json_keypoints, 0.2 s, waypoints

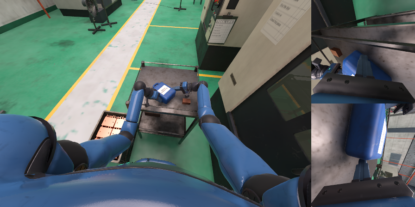R 712 -49 882, 19 86 -48, -9 51 86, 0. L 579 48 880, 21 -56 -80, 33 81 -48, 0. Camera 103 11 1528, 56 8 -82, 15 -99 0
{"right": {"points": [689.6, -152.0, 940.1, 712.8, -54.4, 873.4, 711.0, -44.3, 890.6]}, "left": {"points": [553.8, 115.4, 976.4, 582.4, 55.9, 875.6, 575.8, 39.7, 885.3]}}

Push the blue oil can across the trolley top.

{"right": {"points": [696.2, -153.4, 945.6, 715.1, -52.7, 882.4, 713.3, -43.3, 900.0]}, "left": {"points": [541.3, 127.8, 993.6, 569.5, 67.2, 893.5, 562.6, 51.1, 903.2]}}
